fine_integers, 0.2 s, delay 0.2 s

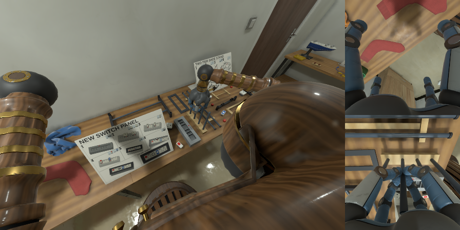R 463 -466 928, 0 0 -100, -67 75 0, 10, tips 0 -13 180, 15 0 180, 0 16 180, -14 0 180. L 471 565 1132, 0 0 -100, 0 -100 0, 195, tips 0 110 179, 110 0 179, 0 -110 179, -110 0 179. Base. Head -32 51. Camera 100 -42 1536, 53 -33 -78, -53 -85 0
46349,-46596,92823,-11178,29359,-33,959,0,-1321,17966,1508,-3,17979,-4,1598,17986,-1447,-4,17960,47097,56482,113197,-31398,3,29,19540,0,10978,17881,10986,0,17877,-1,-10985,17878,-10986,0,17877,0,0,0,-5558,8950

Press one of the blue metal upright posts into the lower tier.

46344,-46597,92798,-11179,29362,-31,0,0,851,16486,-1669,-11,15721,-3,-1641,15747,1562,-6,15785,47106,56479,113193,-31409,3,32,19540,0,10979,17881,10986,0,17877,-1,-10987,17877,-10986,0,17877,6,-11,1,-5551,8951
